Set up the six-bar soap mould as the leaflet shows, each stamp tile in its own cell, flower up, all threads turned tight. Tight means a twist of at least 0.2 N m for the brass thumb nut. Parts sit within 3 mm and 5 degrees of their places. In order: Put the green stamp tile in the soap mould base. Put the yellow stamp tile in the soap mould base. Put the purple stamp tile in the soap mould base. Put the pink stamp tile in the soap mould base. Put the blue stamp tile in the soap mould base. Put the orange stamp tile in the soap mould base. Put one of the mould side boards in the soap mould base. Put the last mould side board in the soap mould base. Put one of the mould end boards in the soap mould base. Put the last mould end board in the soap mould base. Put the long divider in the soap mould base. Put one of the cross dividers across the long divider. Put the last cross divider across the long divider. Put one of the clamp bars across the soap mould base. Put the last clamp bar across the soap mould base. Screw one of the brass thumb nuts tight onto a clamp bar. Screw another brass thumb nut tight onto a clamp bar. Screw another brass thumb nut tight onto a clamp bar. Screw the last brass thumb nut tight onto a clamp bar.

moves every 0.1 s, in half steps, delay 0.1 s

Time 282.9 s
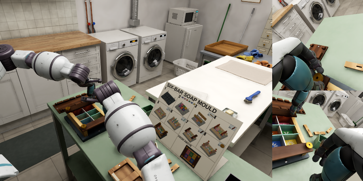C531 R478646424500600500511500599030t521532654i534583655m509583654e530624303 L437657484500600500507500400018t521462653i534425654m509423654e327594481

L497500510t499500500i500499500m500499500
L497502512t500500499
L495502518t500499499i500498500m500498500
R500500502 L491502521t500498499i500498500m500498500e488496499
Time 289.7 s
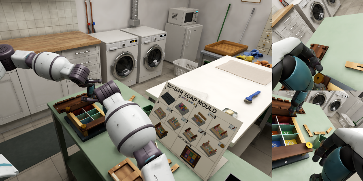C531 R478646424500600500511500599030t521532654i534583655m509583654e530623303 L437657484500600500508500400030t521467653i534417654m509417654e327594481

L528500528e520496497
L513500547
L488498523
L471500490
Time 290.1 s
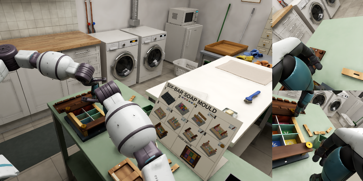C531 R478646424500600500511500599030t521532654i534583655m509583654e530624303 L442657490499600500508500400042t521473653i534411654m509411654e330594481

L461500483
L456500495t495500500
L457500515t494497499e454500501
L462502526t494494499e460498499
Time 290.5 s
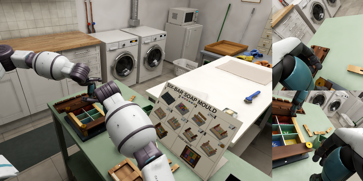C531 R478646424500600500511500599030t521532654i534583655m509583654e530624303 L435657488500600500508500400047t523479654i534411654m509411654e322594481

L482502497t497492499
L509502460t500494500
L547500461t502499500
L569500486t502501500e570494497
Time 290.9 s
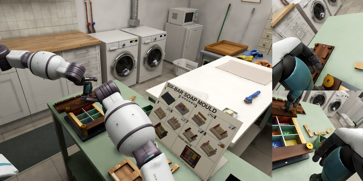C531 R477646425500600500511500599030t521532654i534583655m509583654e530624303 L432657487500600500508500400041t519472653i534411654m509411654e321594481

L555500524e546496497
L521500547e514500499
L488500525
L468498492
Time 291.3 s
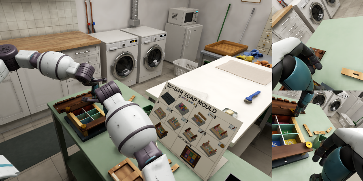C531 R478646424499600500511500599030t521532654i534583655m509583654e530624303 L443657489499600500508500400042t521473653i534411654m509411654e331594481

L461500483
L456500495
L455500517t494497500
L460500527t494495500
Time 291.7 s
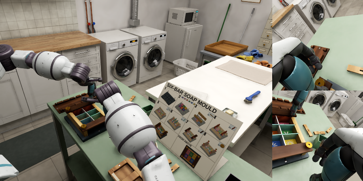C531 R478646424499600500511500599030t521532654i534583655m509583654e530623303 L435657488500600500508500400047t524479654i534411654m509411654e322595481

L480502497t495491499e482496499
L505502460t500497499i500501500m500501500e512488497
L529500458t502501500i500505500m500504500
L539498480t502503500
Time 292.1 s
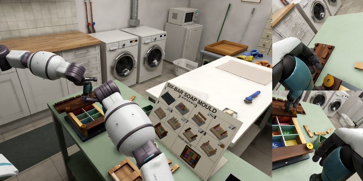C531 R478646425500600500511500599030t521532654i534583655m509583654e530624303 L432657485500600500508500400041t519473653i534412654m509411654e323594481

L526500496i500504500m500504500
L508502501t501495500i500501500m500501500
Lt501486498i499504499m500504499
Lt500497500i500501500m500501500
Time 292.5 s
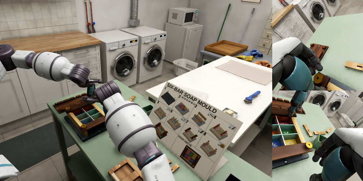C531 R478646424500600500511500599030t521532654i534583655m509583654e530624303 L437657484499600500508500400038t521475653i534416654m509415654e327594481

Lt500498500
Lt500498500i500501500m500501500
L500502502500504500500t500501501i500500501m500500501
L500500502500510500500t500498500i500504500m500504500
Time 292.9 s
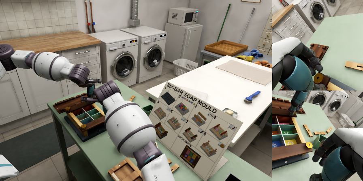C531 R478646424500600500511500599030t521532654i534583655m509583654e530624303 L437657484500600500508500400030t521468653i534418654m509417654e327594481

L500500500500510500500t500497500i500504500
Lt500495500i500506500m500505500
Li500505500m500504500
Lt500502500i500505500m500504500
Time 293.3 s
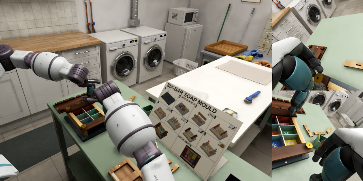C531 R478646424500600500511500599030t521532654i534583655m509583654e530624303 L437657484499600500502500400022t521465653i534423655m509422654e325594481

L500500502500506500500t500502500i500501500m500505500
L500500500500518500500t501493499i499504499m500502499
L500500498500530500500t502481495i499508497m500506497e468504502
L498500498498538500500t502479494i498510496m500507496
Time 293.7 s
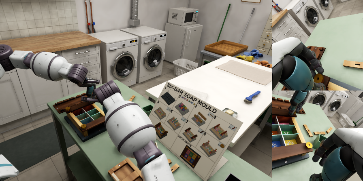C531 R478646424500600500511500599030t521532654i534583655m509583654e530624303 L437657484499600500493500400019t522464653i534425655m509425654e322595481

L500500500498542498500e452510501
L500500502500542498500t500481494i498512496m499509496
L500498500500542498500t499482495i499511497m499508497
L500498500500542498500t499481494i498512496e454512499
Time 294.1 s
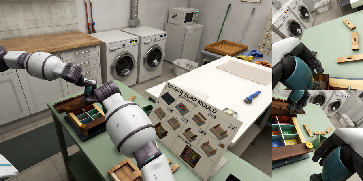C531 R478646424500600500511500599030t521532654i534583655m509583654e530624303 L437657484499600500467500406017t524462653i533425654m509426653e315596482

L500498500498544498500t499478493i498513496m500509497
L500498500498544500500t499475492i498514495m500510496
L500500500500542500500t499474491i498515495
L500500500500542498500e464514498
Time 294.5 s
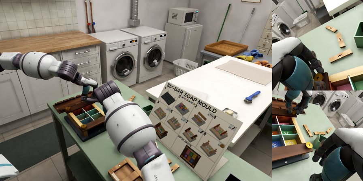C531 R478646424500600500511500599030t521532654i534583655m509583654e530624303 L437657484499600500438499422016t524462653i534425655m508426654e306600481

L500500500498544498500
L500500500498544498500
L500500500498542500500
L500500500498542500500e486514499
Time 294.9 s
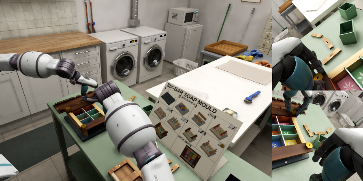C531 R478646424500600500511500599030t521532654i534583655m509583654e530624303 L437657484499600500416500445015t525461653i535426654m508426654e300603481

L500500500498544500500t495475491
L500498500500544500500
L500500500500538498500
L500500500498526498500e498504502
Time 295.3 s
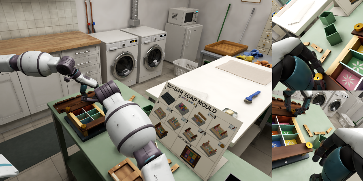C531 R478646424500600500511500599030t521532654i534583655m509583654e530624303 L437657484499600500403499475014t526461653i535426655m508427653e298607481

L500498500498518500500t493475491
L502498500500516500500
L500500500500516500500
L500498500500516500500t491475491
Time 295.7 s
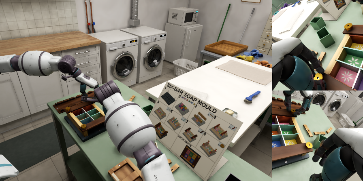C531 R478646424500600500511500599030t521532654i534583655m509583654e530624303 L437657484500600500400500491014t527461653i535426655m508427653e297608481

L500500500500500500500
hold
hold
hold
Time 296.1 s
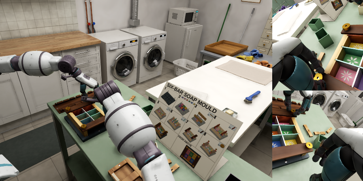C531 R478646424500600500511500599030t521532654i534583655m509583654e530624303 L437657484500600500400500492015t526461653i535426655m508426654e297608481

Lt490476491
Lt494477492i497513495m500509496
Lt495489497i498506498m500504498
L500498500t501500500i500500501m500501500
Lt500501500i500499500m500499500
L500498500
Lt499500500i500500499m500499500
Lt499501500i500499500m500498500
L496488500t498505500i500494500m500493500
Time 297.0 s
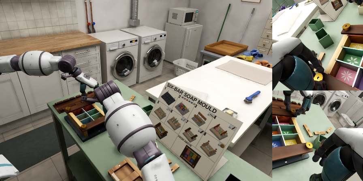C531 R478646424500600500511500599030t521532654i534583655m509583654e530624303 L437657484500600500400500493019t527464653i535424655m508424654e297608481

L492474501t496506500i500491500m501491500
L480454505t496504500i499493499
Re500498500 L464440506t497499500i499499500m501499501e471476490
L453428507t498502500i499498500m501498500e461474485
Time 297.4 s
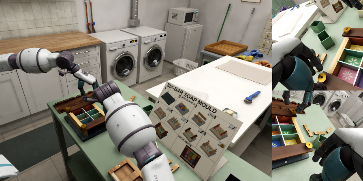C531 R478646424500600500511500599030t521532654i534583655m509583654e530624303 L434650485500600500400500493032t523469653i534416654m509416654e295607481

L449424509t499505500i499495500m500495500e465478486
L449426511t499509500i500491500m500491500e465482486
L453430511t499511500i500490500m500489500e471480486
L461442510t500507500e479482489
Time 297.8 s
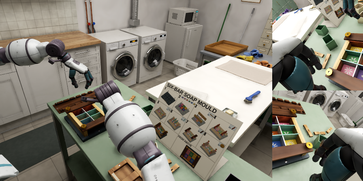C531 R478646424500600500511500599030t521532654i534583655m509583654e530624303 L423634487501600500400501493044t521474653i534410655m509410654e287602478

L470456506500500502500t500504500m500496500
L482474503
L494490502
hold
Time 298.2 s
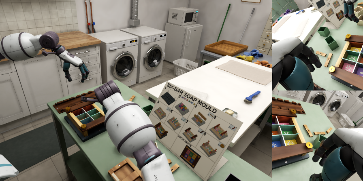C531 R478646424500600500511500599030t521532654i534583655m509583654e530624303 L417625488500600500400500493055t521479653i534405655m509404654e282600475

hold
hold
hold
hold
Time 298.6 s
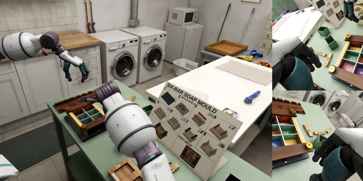C531 R478646424500600500511500599030t521532654i534583655m509583654e530624303 L417626488500600500400500493055t521479653i534405655m509404654e283600476

hold
hold
hold
hold
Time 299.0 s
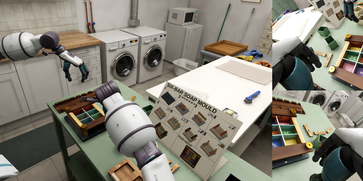C531 R478646424500600500511500599030t521532654i534583655m509583654e530624303 L417626488500600500400500493055t521479653i534405655m509404654e283600476

hold
hold
hold
hold
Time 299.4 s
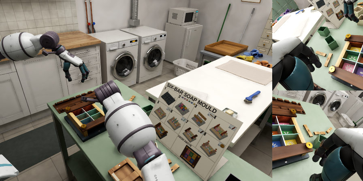C531 R478646424500600500511500599030t521532654i534583655m509583654e530624303 L417626488500600500400500493055t521479653i534405655m509404654e283600476

done
